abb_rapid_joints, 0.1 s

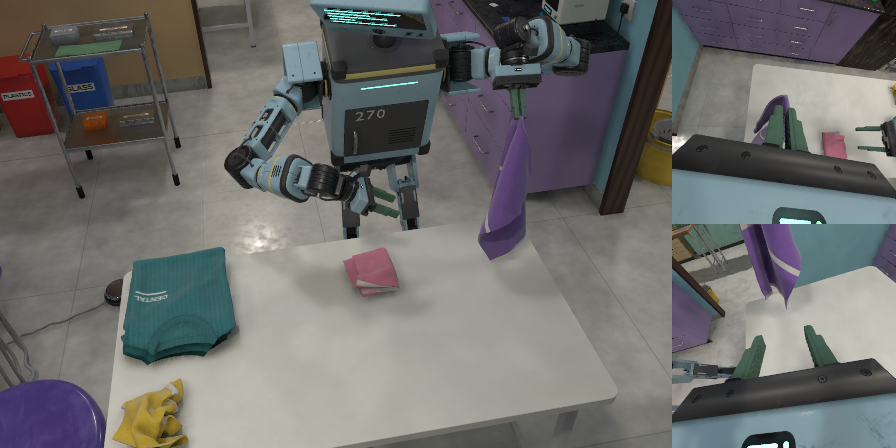R joints 79 41 -53 97 109 -62 -44, 519 -77 1073, 5 86 -51, 100 -7 0, 55. L joints 128 54 -70 114 78 -90 51, 515 244 1305, 73 -10 -67, -14 -99 -1, 5. Torso joints 468. Base. Camera 1830 -389 2172, -75 9 -65, 16 99 -5
T_ROB_R: MoveAbsJ [79.3,40.6,-53.4,97.3,108.5,-61.9,-43.6], vmax, fine, tool0;
T_ROB_R: g_MoveTo 55.0;
T_ROB_L: MoveAbsJ [128.4,53.7,-69.5,113.7,77.7,-89.7,51.0], vmax, fine, tool0;
T_ROB_L: g_MoveTo 5.2;
Set_torso [468.1];
Set_base [0.0,0.0,0.0];

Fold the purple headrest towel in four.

T_ROB_R: MoveAbsJ [79.3,40.6,-53.3,97.1,108.7,-62.0,-43.9], vmax, fine, tool0;
T_ROB_L: MoveAbsJ [128.5,53.4,-69.6,113.6,77.6,-89.8,51.1], vmax, fine, tool0;
T_ROB_L: g_MoveTo 6.6;
Set_base [-6.5,13.0,0.3];
